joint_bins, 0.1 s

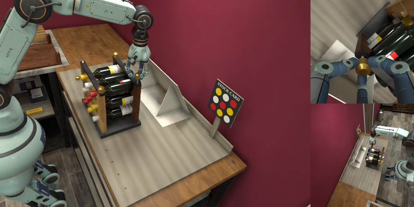R joints 15 22 76 1 76 -120, 522 -136 319, 0 -1 -100, -26 97 -1, 19, tips 0 -16 145, 16 9 145, -15 9 145. Torso joints 311. Base. Camera 121 -854 868, 44 62 -65, 86 -50 11

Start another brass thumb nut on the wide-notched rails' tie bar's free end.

128 128 129 129 126 127 8 128 128 128 128 128 128 128 128 128 128 128 128 128
